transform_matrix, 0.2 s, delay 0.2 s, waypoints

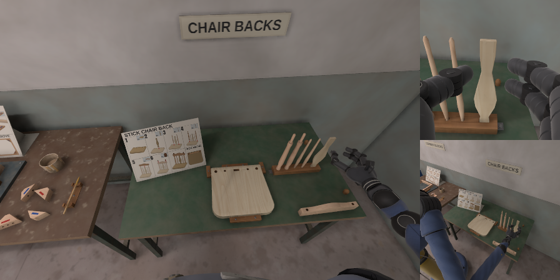R 658 -652 269, 98 4 -20, 4 -100 0, 43, tips 0 -34 176, 15 32 178, -15 32 178. Base. Camera 130 -13 998, 66 -2 -75, -3 -100 -1
matrix: 0.205 0.045 0.978 0.658 0.005 -0.999 0.045 -0.652 0.979 -0.004 -0.205 0.269; gripper: 0.043; thumb: 0.000 -0.034 0.176; index: 0.015 0.032 0.178; middle: -0.015 0.032 0.178
base: 0.000 0.000 0.000

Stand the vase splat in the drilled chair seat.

matrix: 0.204 0.053 0.977 0.666 0.011 -0.999 0.052 -0.650 0.979 0.000 -0.204 0.269
base: 0.000 0.001 0.000
